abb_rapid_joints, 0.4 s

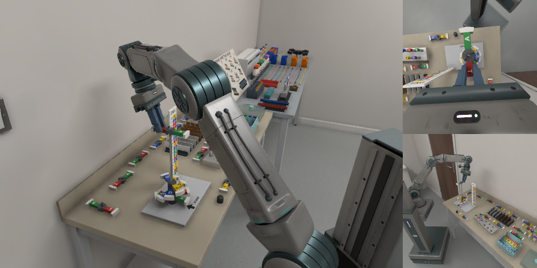R joints 61 37 -23 62 2 100 143, 174 -522 1094, -24 25 -94, 72 70 1, 14. Torso joints 471. Base. Camera 392 270 1491, -37 -81 -46, -92 40 2
MoveAbsJ [61.4,36.6,-23.4,62.1,2.1,100.2,143.2], vmax, fine, tool0;
g_MoveTo 13.8;
Set_torso [470.7];
Set_base [0.0,0.0,0.0];

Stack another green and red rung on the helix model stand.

MoveAbsJ [60.1,39.0,-23.6,72.8,3.4,87.6,144.0], vmax, fine, tool0;
g_MoveTo 0.0;
Set_base [0.1,0.0,0.0];
